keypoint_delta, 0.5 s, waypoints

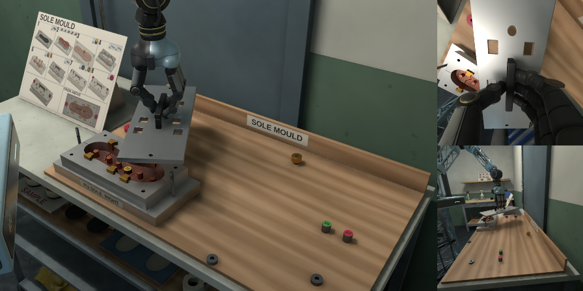R -146 540 1008, 3 100 0, 100 -3 -4, 10, tips 0 -18 175, 30 16 178, 0 16 178, -30 16 178. Base. Camera 729, 0 55 84, 100 0 0

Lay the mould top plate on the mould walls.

R462497473514500492488500514t500522490i500488495m500488495r500488495 B500500500
